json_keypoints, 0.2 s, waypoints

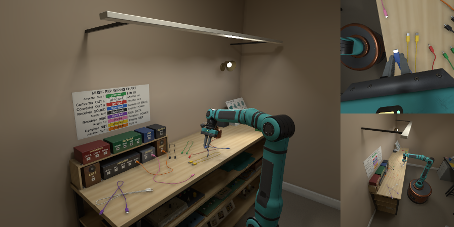R 510 -203 143, 5 35 -93, 99 -11 1, 15. Camera -100 1122 733, 55 -80 -24, -82 -57 -1
{"arm": {"points": [504.2, -245.2, 255.0, 492.9, -201.1, 142.7, 527.5, -204.8, 143.1]}}

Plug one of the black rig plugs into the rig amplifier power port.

{"arm": {"points": [508.5, -192.5, 184.3, 504.7, -146.3, 73.2, 524.5, -148.9, 73.2]}}
